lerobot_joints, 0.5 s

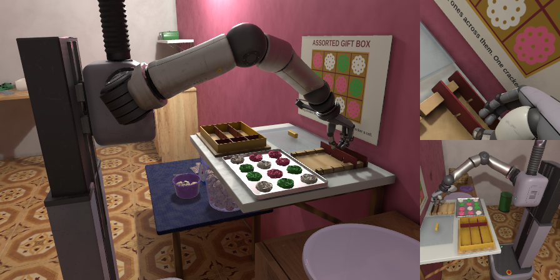R joints 117 16 32 72 -75 -28 50, 661 -98 47, 0 0 -100, 100 6 0, 13, tips 12 26 104, 20 52 105, 5 52 105, -8 34 55. Torso joints 700. Base. Camera 102 -879 382, 20 93 -32, 97 -22 -4
{"j1.pos": 117.2, "j2.pos": 16.0, "j3.pos": 32.3, "j4.pos": 72.1, "j5.pos": -75.2, "j6.pos": -28.4, "j7.pos": 49.5, "grip.pos": 17, "thumb_x.pos": 12.2, "thumb_y.pos": 26.3, "thumb_z.pos": 104.2, "index_x.pos": 19.9, "index_y.pos": 52.4, "index_z.pos": 105.1, "middle_x.pos": 5.5, "middle_y.pos": 52.3, "middle_z.pos": 104.9, "ring_x.pos": -8.3, "ring_y.pos": 34.0, "ring_z.pos": 55.4, "t1.pos": 700.4, "forward.pos": 0.0, "left.pos": 0.0, "turn_left.pos": 0.0}

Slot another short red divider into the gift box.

{"j1.pos": 115.0, "j2.pos": 15.9, "j3.pos": 32.4, "j4.pos": 71.6, "j5.pos": -78.2, "j6.pos": -27.3, "j7.pos": 51.9, "grip.pos": 17, "thumb_x.pos": 12.2, "thumb_y.pos": 26.0, "thumb_z.pos": 104.3, "index_x.pos": 19.9, "index_y.pos": 51.7, "index_z.pos": 105.0, "middle_x.pos": 5.5, "middle_y.pos": 51.7, "middle_z.pos": 104.9, "ring_x.pos": -8.3, "ring_y.pos": 33.9, "ring_z.pos": 55.1, "t1.pos": 701.2, "forward.pos": 0.0, "left.pos": 0.0, "turn_left.pos": 0.0}
